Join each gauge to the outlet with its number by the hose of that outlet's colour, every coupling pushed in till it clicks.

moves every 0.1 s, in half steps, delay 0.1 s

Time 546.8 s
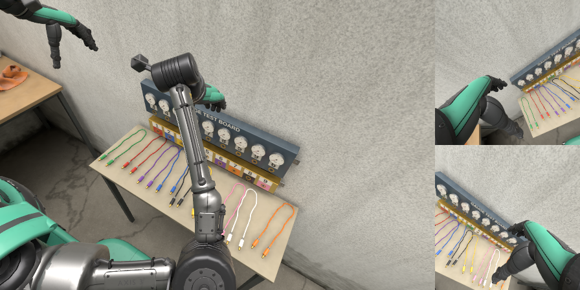C551 R495600354500600501548500588096t515488623i521606624m504606625r487607622l472604602e503600265 L408584390500600499453499412096t515512623i521394624m504394625r487393622l472396602e318568378

hold
Rm500498500
Ri498500500m500481499r500489501l500498501
Ri496500500m500456485r500458494l502476507
Ri495500500m502446462r502437467l506446496
Rm502461457r503452448l507440467
Ri498500500m502484471l504464455
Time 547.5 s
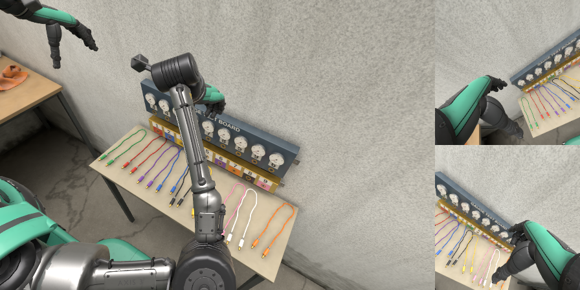C551 R495600354500600501548499588075t515488623i516605624m505551598r489548600l476560604e503600265 L408584390500600499453499412096t515512623i521394624m504394625r487393622l472396602e318568378

Rl501491467
Rm500499494l500501488
Rm500500495r500500495l501500495
Rl501501496 Lm500502500
Rr500500498l501500498 Li498500500m500519499r500511501l500502501
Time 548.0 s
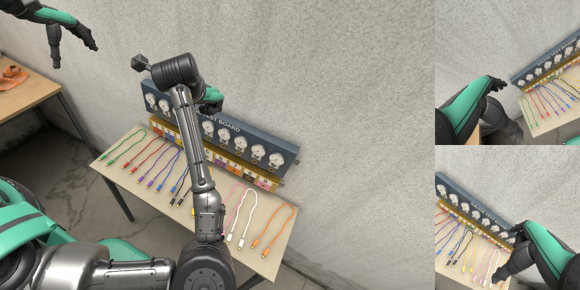C551 R495600354500600501548499588072t515488623i515606624m506543575r490540568l479538562e503600265 L408584390500600499453499412096t515512623i521394624m504394625r487393622l472396602e318568378

Rr500500499l500501499 Li496500500m500544485r500542494l502524507
Li495500500m501554462r502563467l506554496
Lm502539457r503549448l507560467
Li498500500m501516471l504536455
Lm501503489l501509467
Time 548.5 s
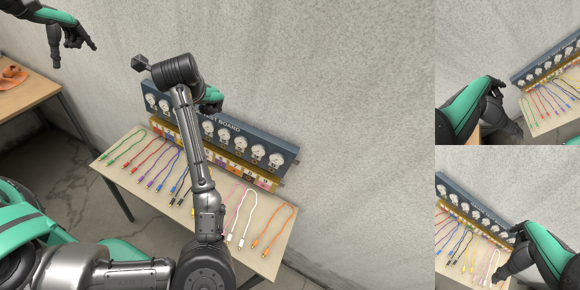C551 R495600354500600501548499588072t515488623i515606624m506543574r490540566l479539560e503600265 L408584390500600499453499412072t515512623i516396624m505455584r490460579l478460584e318568378

Lm501501494l500499486
Lm500500495r500499495l501500495
R500504500e500510504 L500504500l501499497e505514508
R500516500e501532512 L500516500m500500499r500500498e516544519
R500534502e501556518 L500534500r500500499e522572526
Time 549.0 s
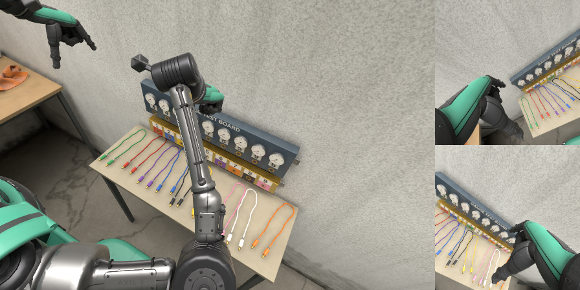C551 R495600354500600501548499588072t515488623i515606624m506543574r490540566l479539560e503602266 L408585390500600499453499412072t515512623i515394624m506456574r490460567l479461560e319571380

R500552502e501570518 L500552504e524588528
R502556502e501570514 L502556504e524588526
R500548500e501560512 L502548502e522576520
R500540500e501554514 L500540498e519564514
R500536498e501552516 L498536498e517560513
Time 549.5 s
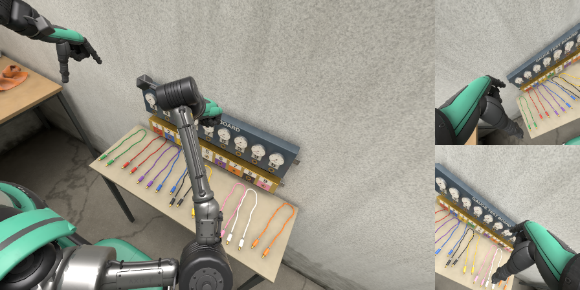C551 R496614354500600501548499588072t515488623i515606624m506543574r490540566l479539560e503619269 L408598390500600499452499412072t515512623i515394624m506457575r490460566l479461560e324592386

R500538498e501554516 L498540498498500500500e519562512
R500540500e501558516 L500542500e521566514
R500540500e501558518 L500540500e523566514
R500534500e502556522 L500534500e525560514
R498522498e500546526 L500520498e519542508
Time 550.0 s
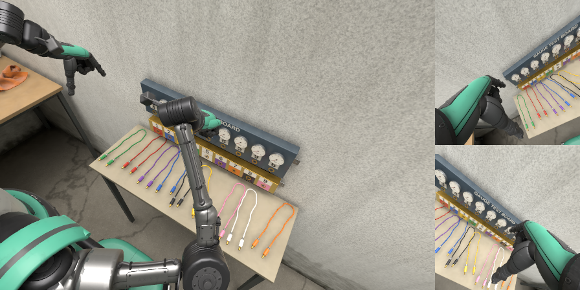C551 R496624354500600501548499588072t515488623i515606624m506543574r490540566l479539560e503634273 L408608390500600499452499412072t515512623i515394624m506457575r490460566l479461560e329609389

R498504498e500526520
L498496496502500500500
hold
hold
hold
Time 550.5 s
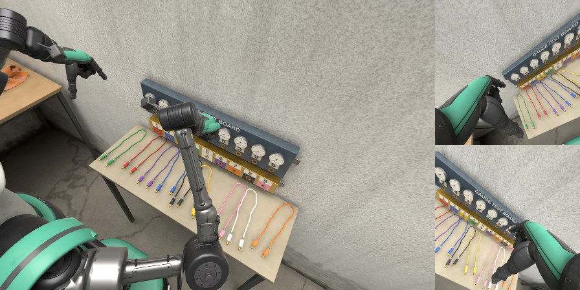C551 R495625354500600501548499588072t515488623i515606624m506543574r490540566l479539560e503637276 L408609390500600499452499412072t515512623i515394624m506457575r490460566l479461560e331611390

B501498500
B503490500
B507477500
B511463500
B515451500
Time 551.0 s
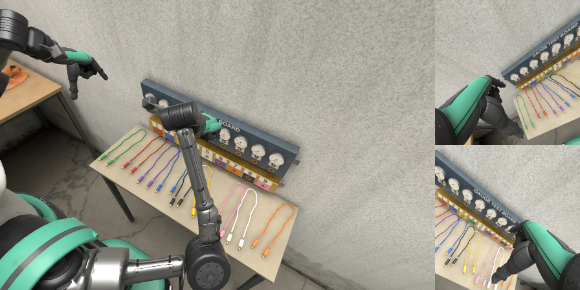C551 R499624353501600500548499588072t515488623i515606624m506543574r490540566l479539560e512637274 L412609389500600499452499412072t515512623i515394624m506457575r490460566l479461560e339611388

B518443500
B520439500
B519439500
B518442500
B516449501
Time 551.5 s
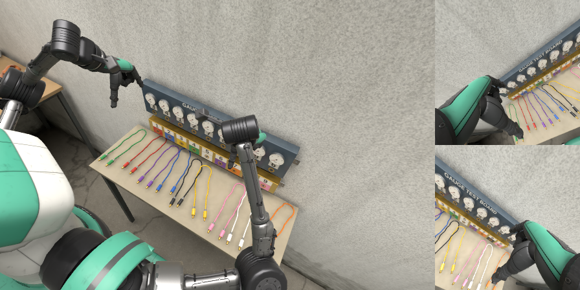C551 R536625346500600500548500588072t515488623i515606624m506543574r490540566l479539560e543637268 L448609382499600499452499412072t515512623i515394624m506457575r490460566l479461560e370611382

B513459500
B508471500
B504485500
hold
hold
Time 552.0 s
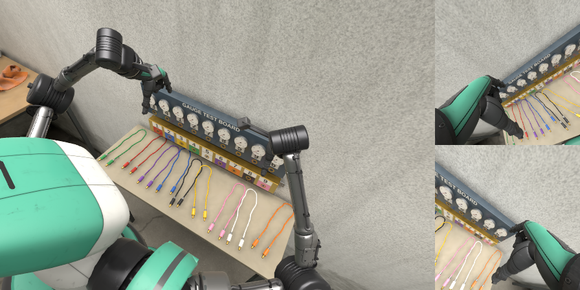C551 R550626343499600501547500588072t515488623i515606624m506543574r490540566l479539560e556637265 L463609379499600499452499412072t515512623i515394624m506457575r490460566l479461560e383611379

hold
hold
hold
hold
hold
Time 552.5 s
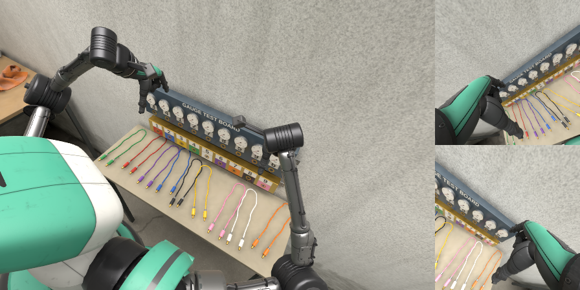C551 R548625344500600501548500588072t515488623i515606624m506543574r490540566l479539560e556637266 L461609379499600499452499412072t515512623i515394624m506457575r490460566l479461560e383611379

hold
hold
hold
R500512498502490502500t500504501i500497501e502500480 L504510498500510498500t500496501i500503501e482502499
R496526498502480506500t500509502i500491502e505500457 L506524496498520496500t500491502i500509502e464508499
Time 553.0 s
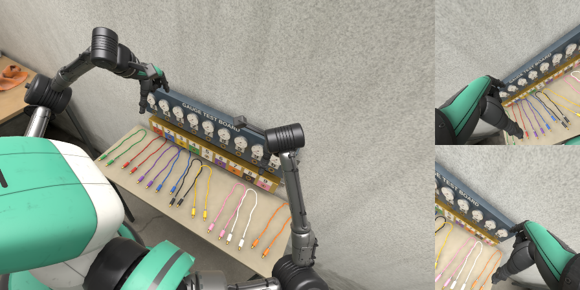C551 R548626344500600501545499589070t515489623i515605624m506543574r490540566l479539560e556637264 L461610379500600499450499413070t515511623i515395624m506457575r490460566l479461560e382611379

R490546495503470510500t500512501i500489501e503510442 L505544494496528494500t500488501i500511501e448516498
R483562493503462512500t500512499i500488498e499520434 L505562494495532492500t500488499i500512498e444534497
R479584494503454514500t500510495i500489492e494532432 L509584491493538491500t500490495i500511492e444556501
R477600494503450516500t500510489i500488485e490532431 L513600489491544489500t500490489i500512485e450574502
R475610494501448516500t501511484i501489485 L515610489489546491500t501489484i501511485e454584498
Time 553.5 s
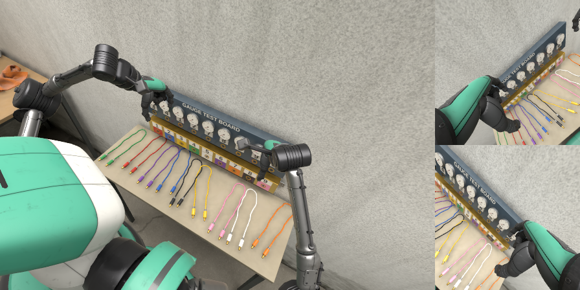C551 R544641343491600502516500599043t515506622i515585620m506543574r490540566l479539560e556643248 L463625377505600494429499429043t515494622i515415620m506457575r490460566l479461560e369621379

R473610492501448516500t501510487i501490491 L515612489489548491500t500490487i501510491e463582493
R473610492499448518500t500511493i501490497 L515614487489548493500t500489493i501510497e465574489
R473612492497448516500t500510498i500495500 L513614487489546493500t501490498i501505500
R471612492495448514500t500504499i500495500 L515614487488546495500t501496499i501505500
R471614492493448515500i500497500 L515616487486546497500
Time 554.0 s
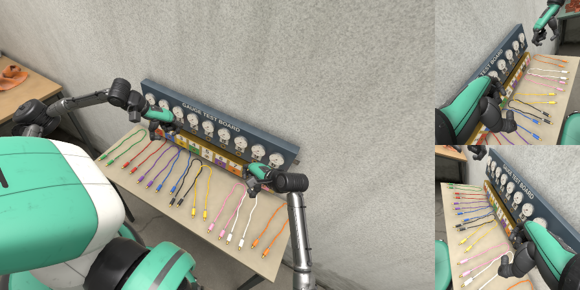C551 R537670341478597493470500596019t516523607i517571608m506543574r490540566l479539560e553651243 L467654373507598481406500465019t517477607i517429608m506457575r490460566l479461560e362640377

R471612494493448515500 L517616487488546497500
R473612494493448513500t500502500 L517614487488546497500t500499500
R471608492491448511500i500497499 L515616487488546499500t500497500
R471604492491450511500t501508497i502491496m500500498r500501498l500500498 L515616485486546499500t500500499i500502499
R475594494491454509500t500501499i500499499m500501500r500501500l500499500e483532558 L515616485486544501500t500493498i501508497m500500497r500499498l500500498
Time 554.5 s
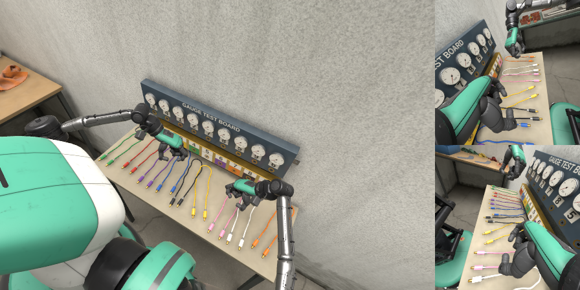C551 R529698339473593475431500572015t516525606i517566607m506543574r490540566l479539560e548666255 L471683369498595468400499506016t517475606i517432608m506457575r490460566l479461560e367655375

R479584494491458507500t500499501i499504501m500500501r500500501l500500501e485524555 L515616485488544503500t500499500i499499500m500500499r500499500l500501500
R484568495492464505500l500500501 L513614485490544503500i499497501m500500501r500500501l500500501
R484556495492470503500 L513610485490540503500l500500501e566538493
R490540497494476502500 L509598487492536503500
R492528499496482502500 L507588489494530504500
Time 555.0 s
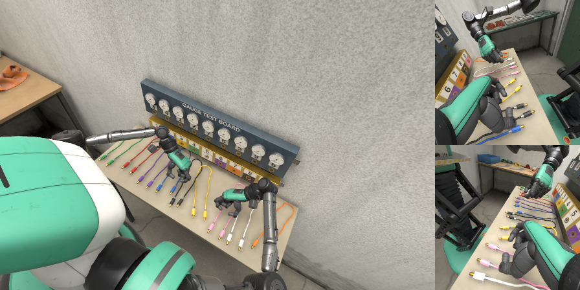C551 R525718337479589459410500544015t517526607i517568607m506543574r490540566l478539560e544671267 L474714365481590461411500545015t517474606i517432608m506457574r490460566l479461560e383666373

R496514500498490500500 L505576492494524502500
L505564494496518502500
L504550498498512502500
R500498500500500500500 L502538498500508502500
L500522500500504500500
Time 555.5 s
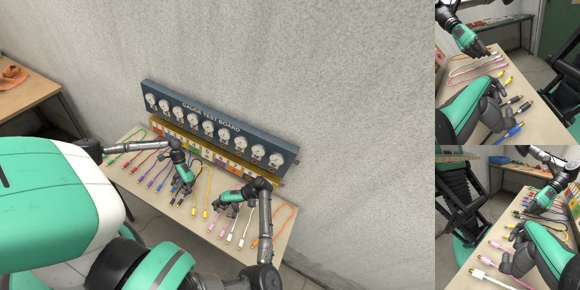C551 R524720337481588457408500540015t517526607i517568607m506543574r490540566l478539560e543672270 L475729364473588461418500557015t517474606i517432608m506457574r490460566l479461560e395671369

hold
hold
hold
hold
L506508481508500495500
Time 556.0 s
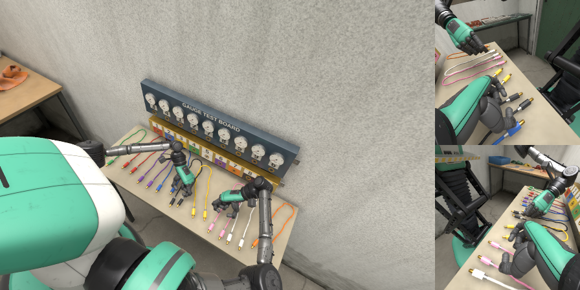C551 R524720337481588457408500540015t517526607i517568607m506543574r490540566l478539560e543672270 L475731364473588462419500558015t517474606i517432608m506457574r490460566l479461560e395671369

L511516465513500493500
L511524459513500491500
L509528467511500491500
L506530479
L505526492504498498500e504504496
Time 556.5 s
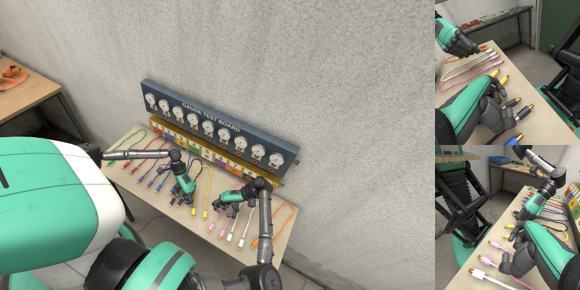C551 R524720337481588457408500540015t517526607i517568607m506543574r490540566l478539560e543672270 L478737357479593470419500558015t517474606i517432608m506457574r490460566l479461560e392675367

L509518493
L515506493
L517502489
L517502491498500500500
L511508493492500505500
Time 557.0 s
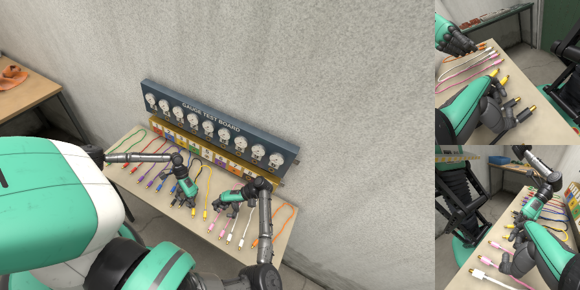C551 R524720337481588457408500540015t517526607i517568607m506543574r490540566l478539560e543672270 L481740355479593471418500558015t517475606i517432608m506457574r490460566l479461560e395675366

L504512498485500509500
L498514498485500511500
L496514498489500507500
hold
L494512497496500502500t499499500
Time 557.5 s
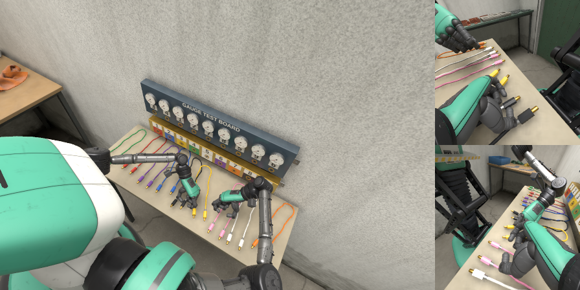C551 R524720337481588457408500540015t517526607i517568607m506543574r490540566l478539560e543672270 L482740355473589462418500558015t518475606i517432608m506457574r490460566l479461560e401675365

R500500500
Lr500500499
L496512496t498499500
hold
hold
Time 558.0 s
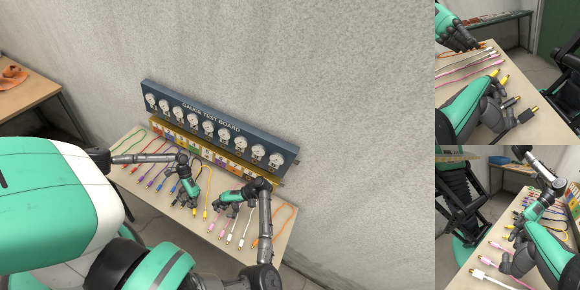C551 R524720337481588457408500540015t517526607i517568607m506543574r490540566l478539560e543672270 L482740354473589462418500558015t518475607i517432608m506457574r490460566l479461560e401675365

hold
Lt497498500
Lr499500500
hold
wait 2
Lt497498499
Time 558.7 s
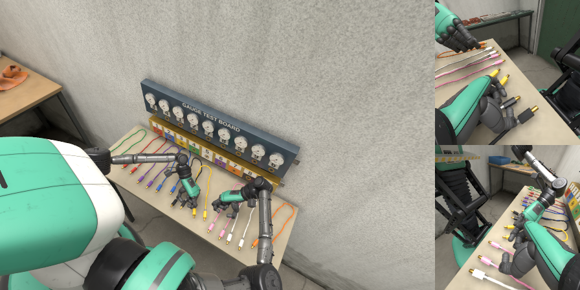C551 R524720337481588457408500540015t517526607i517568607m506543574r490540566l478539560e543672270 L482740355473589462418500557015t518475607i517432608m506457574r489460566l479461560e401675365

Lt496498499i500499500
Lt498496499i500502500r501500500
L494508497t499491500i501508500
L494506497t500493499i501503499
L496506498t501485494i502512494m500500497r500500498l500500498
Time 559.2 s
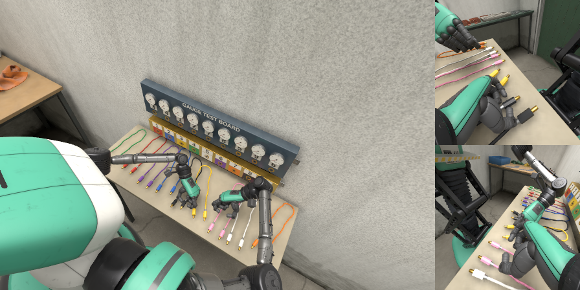C551 R524720337481588457408500540015t517526607i517568607m506543574r490540566l478539560e543672270 L482740354473589462418500558010t517472607i518437608m506457574r490460566l479461560e401675365

Lt503474485i505521486r500500497
Lt504469479i506525481m500500497r500500497l501500497
Li506525481m500500497r500500497
Lt504471479i506527480m500500497r500500497l501499497
Lt504472478i507528478m500500497r500500497
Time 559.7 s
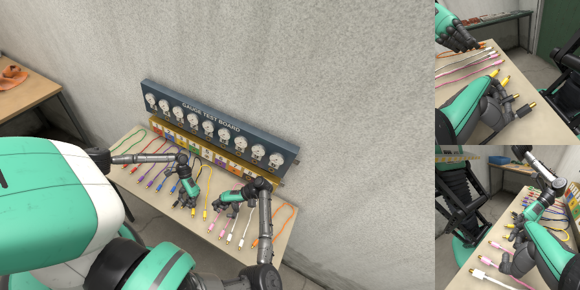C551 R524720337481588457408500540015t517526607i517568607m506543574r490540566l478539560e543672270 L482740354473588462418500558000t518463605i518439607m506457570r490460563l479461556e401675365

Lt504472477i507529477m500500497r500500497l500500498
Lm500500497l500500498
L496500498m500500497r500499497l500500498
R498500502500498500500 L496492498
R485502509500492500500 L496482500t504474479i507530478m500499498r500499497l500499498
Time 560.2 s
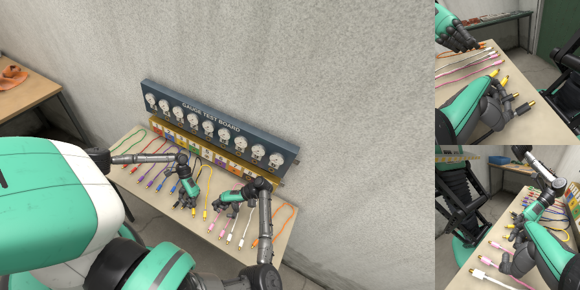C551 R524720337481588457408500540015t517526607i517568607m506543574r490540566l478539560e543672270 L481740354473588462418500558000t519461605i518437607m506457565r490459559l479460553e400675365

R467504517500486500500 L496470502500500500500t504476480i507529479
R450508526500480500500 L489460509t503477482i506528481m500499498r500499498
R440512531500476500500 L479454512t503478483i506527482m500499499l500499499
R446526529500480500500 L471460516i506527483r499499499
R460538521500484500500 L469468519t503479484i506526483e467484517
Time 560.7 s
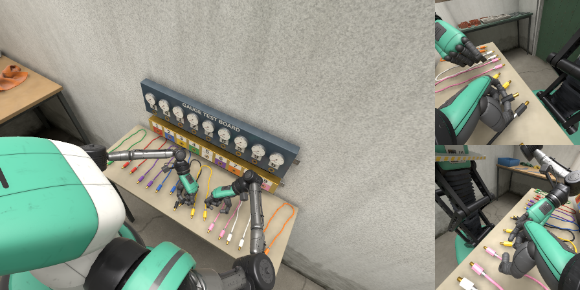C551 R514722342488588454403500525015t517526607i517568607m506543574r490540566l478539560e537675281 L478731356473588462418500558000t518461605i518437607m506455563r490458556l478459551e394673368

R479542510 L471478516t503480485i506525484e471486512
R490536505500496500500 L477486512i505524485e479490508
R498522500 L487492507t503480486i505523486
Lt503480486
R500500500502500500500 Lt503481487
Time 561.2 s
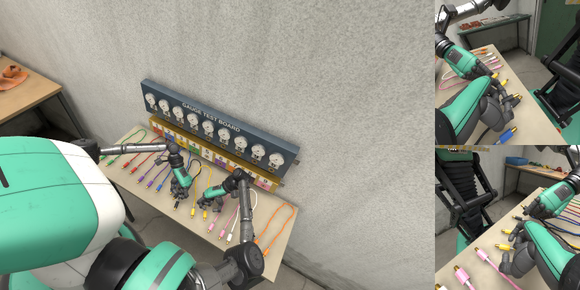C551 R510731345490588453402500520015t517526607i517568607m506543574r490540566l478539560e533676284 L472727359473588462419500558001t518462605i518439608m506455563r489457556l478458551e389670370

Lt502481487i504521487
Li505521487
Lt502480486
R500502498500498500500
R492510497500486500500
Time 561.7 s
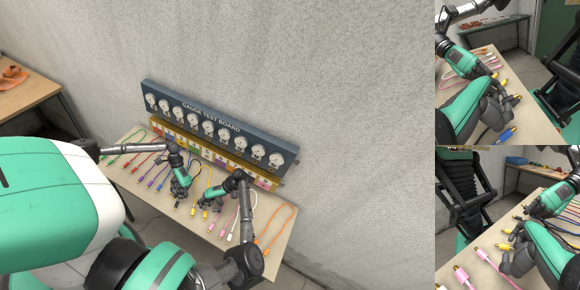C551 R510731345491588454402500520015t517526607i517568607m506543574r490540566l478539560e534676284 L472727359472588462419500558001t518463606i518439608m506455563r489457556l478458551e390670370

R482520497500474500500
R478530498502468500500
R480534498502470500500
R486534497500478500500
R490528497500488500500
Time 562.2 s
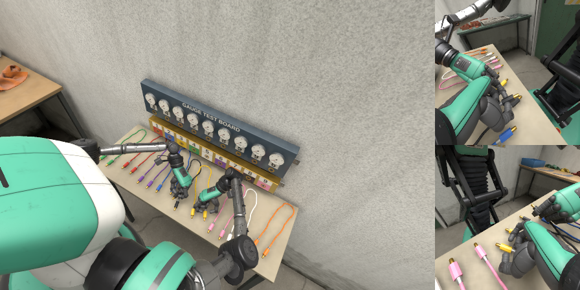C551 R506737344501589454400500498015t517526607i517568607m506543574r490540566l478539560e528677291 L472727359472588462419500558001t518463606i518439608m506455563r489457556l478458551e390670370

R496522498500494498500
R500516498
R500508500
R500506500
hold
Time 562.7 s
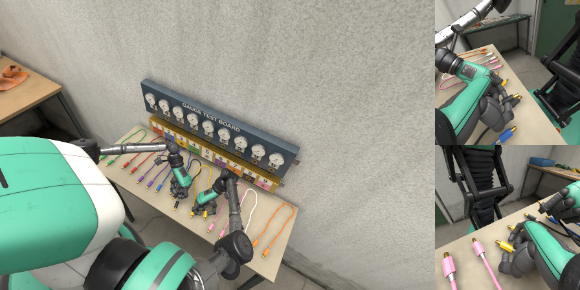C551 R506741344504588453400501494015t518526606i517568607m506543574r490540566l478539560e526678292 L472727359473588462419500558001t518463606i518439608m506455563r489457556l478458551e390670370

hold
Rt499500500i500500501
Rt499503500i500498501
R500504498t500508500i501492500
R500502498t500511498i501494498r500500499
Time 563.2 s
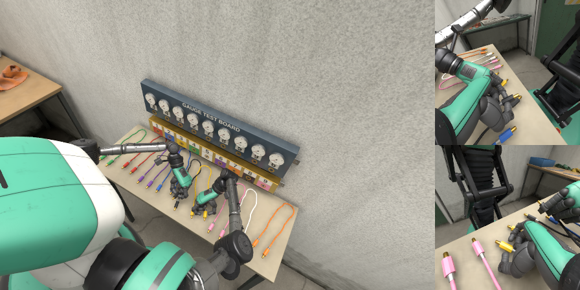C551 R506741344503589454400500494011t518528606i518566608m506543574r490540566l478539560e526678292 L472727359473588462419500558001t518463606i518439608m506455563r489457556l478458551e390670370

R502502498t501518492i503483491m500500497r500500497l500500498
Rt503526484i505477483l501500497
Rt504527482i506477483m500500497r500500497
Rt503523486i505478486m500500497r500500497l501501497
Rt502518490i504480488m500500497r500500497
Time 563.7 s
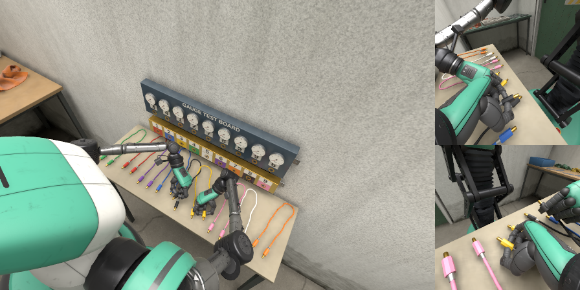C551 R506742344503588453400501494000t519537603i518561606m506544570r490540563l479539557e526678292 L472727359472588462419500558001t518463606i518439608m506455563r489457556l478458551e390670370

Rm500500497r500500497l500500498
Rm500500497r500500497l500500498
R500498500t501514492i503483490m500500497l500500498
R500494500t501509495i502487493m500500497r500501497l500501498
R500486500t501510495m500500497l500501498
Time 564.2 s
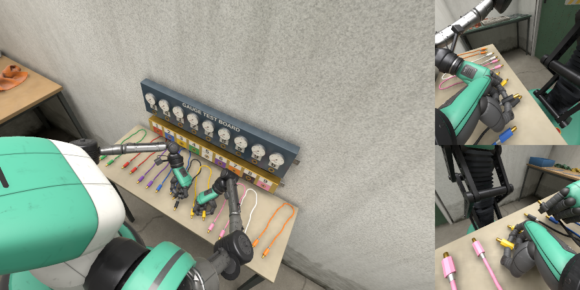C551 R506741344503588453400501494001t518537604i519561607m506544565r491540558l479540553e527678292 L472727359472588462419500558001t518463606i518439608m506455563r489457556l478458551e390670370

R506476498500502500500m500501498
R514468497500506500500r499501499l500501499 L502498498500498500500
R531462491500512502500 L513498493500494500500
R549458488500520502500 L529496488500488500500
R569460482500528500500t502511495r500502499 L548492478500484500500
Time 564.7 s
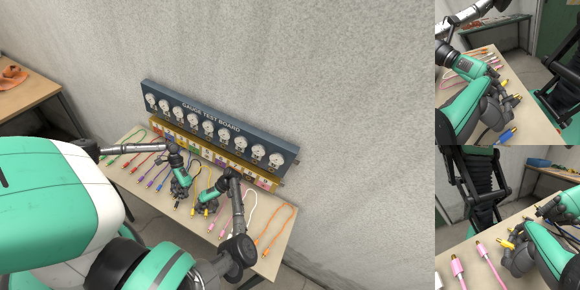C551 R511733342499589454400500502002t517536604i518561607m506545563r490542556l478542551e532676287 L475727358474588460416500554001t518463606i518439608m506455563r489457556l478458551e390671370

R581464481500532500500e544478454 L562490473500480500500
R581470481500530500500 L573490466502478498500
R575474484500528500500 L581490463502476498500
R563480485498524500500 L579494463500476498500
R555484485498522500500 L570500470500478498500
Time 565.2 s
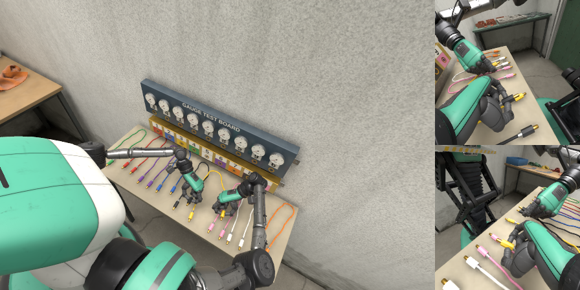C551 R530725338487589456404500528002t517536604i518561607m506545563r490543556l478542551e541672277 L494725349482588456407500537001t518463606i518439608m506455563r489457556l478458551e399673367

R541488489500518500500 L554514475500482500500e531504489
R531492491500512500500 L541526481500486500500
R516496497500506500500 L523532490502490500500
R506498500 L510530495
L502518500500498498500
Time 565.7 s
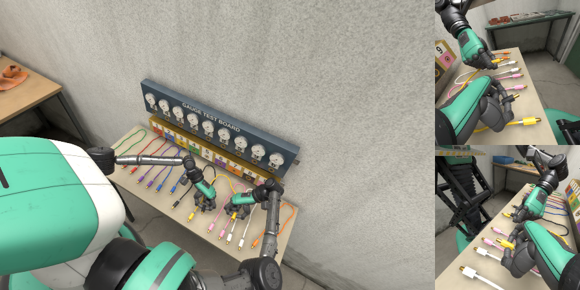C551 R537724336482589457407499537002t517536604i518561607m506545563r490543556l478542551e543670274 L503730345487588455404499527001t518463606i518439608m506455563r489457556l478458551e405675364

L500508500
L500500500
hold
hold
hold
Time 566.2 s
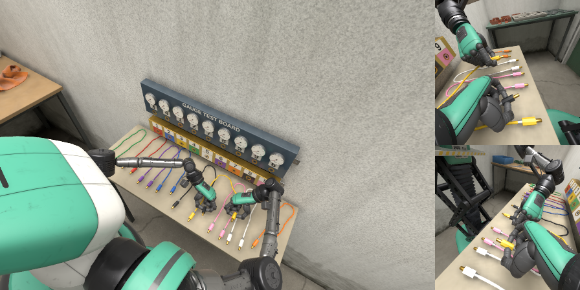C551 R537724336483589457407500537002t517536604i518561607m506545563r490543556l478542551e543670274 L504732345488588455404500527001t518463606i518439608m506455563r489457556l478458551e405675363

L506508496500504500500
L513520491500508500500
L517528489500510500500
L513530493502508500500
L508526495t504479485i505522486
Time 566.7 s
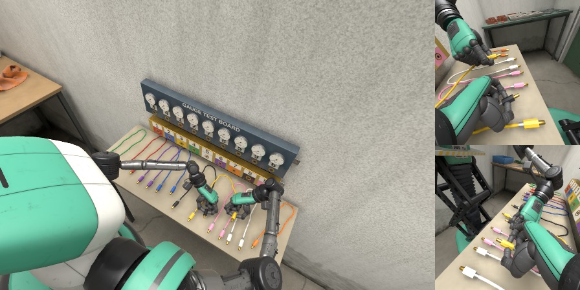C551 R537724336483589457407500537002t517536604i518561607m506545563r490543556l478542551e543670274 L506737343485588456405500532001t518463606i518439608m506455563r489457556l478458551e411676360

L502520498500502500500
hold
L498504500
hold
Lt503480486
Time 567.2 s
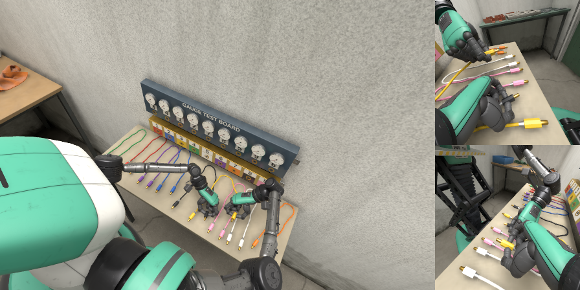C551 R537724336483589457407500537002t517536604i518561607m506545563r490543556l478542551e543670274 L507740343485588456406500533001t519463606i518439608m506455563r489457556l478458551e413677359

hold
Lt502484490i504517491
Rt503510496i503487492 Lt500494497i501506497
Lt500501500i500499500
Rt503513495i502484491 Lt500501500
Lt500502500i500499500
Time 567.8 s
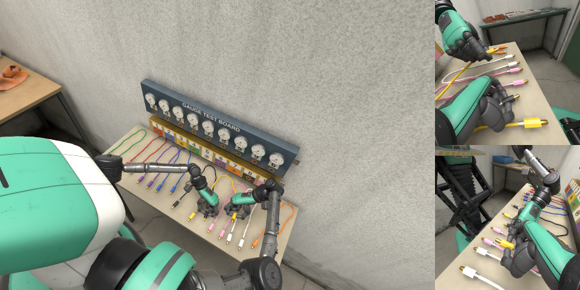C551 R537724336483589457407500537002t518536604i521560606m506545563r490543556l478542551e543670274 L507740343485588456406500533003t518464606i518437608m506455563r489457556l478458551e413677359

Lt500502500i500498500
Lt500506501i499495500m500501502r500501501l500501501
Lt499508500i499494499m500501505r501503503
Ri501486491 Li500497500m500500506r500502506l500501504
Li500499500m500500506r500501504l501502505
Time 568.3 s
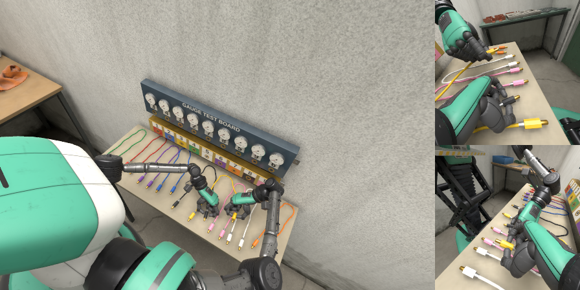C551 R537724336483589457407500537002t518535605i520560607m506545563r490543556l478542551e543670274 L507740343485588456406500533014t518473606i517432608m506456567r490460559l478459552e413677359

Rt503513495i501487492 Lm500500506r500500503l501501506
Lm500501505r500500502
Lr500500502l501501502
Rt504512494 Lr500500502l500500502
L500496500r500500502l500500501
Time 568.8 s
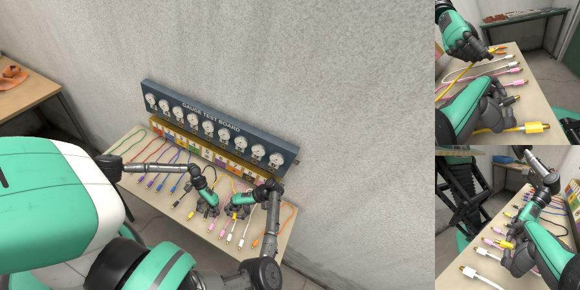C551 R537724336483589457407500537002t517535606i522560607m506545563r490543556l478542551e543670274 L507740343485588456406500533015t518474606i517432608m506457574r490460563l479461558e413677359

L496484500500502500500r500500502
L492470503500506500500r500500502
L479458508500514500500
L469454511500520502500
L459462513500526502500
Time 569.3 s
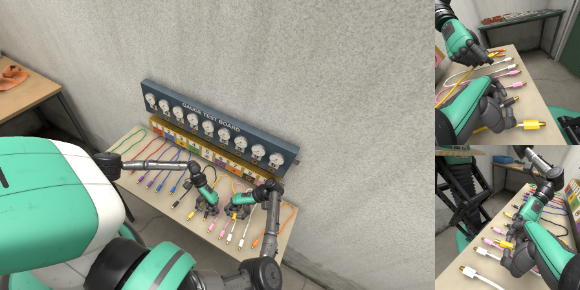C551 R537724336483589457407500537002t518535605i523560607m506545563r490543556l478542551e543670274 L503732344481589458409500541015t518474606i517432608m506457574r490460566l478461559e410675362

L453474512500530500500
L455488512498530500500e493486515
L461498511498524500500
Rt505512494i499486491 L471504508500520502500
L478506506500514502500
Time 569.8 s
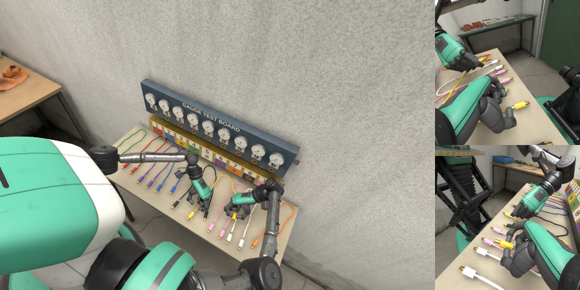C551 R537724336483589457407500537002t518535605i522560607m506545563r490543556l478542551e543670274 L492729347473588462420500559015t518474606i517432608m506457574r490460566l478461559e408672365

Ri500487492 L488504503500508500500
Ri502488493
hold
hold
L501510486506510496500
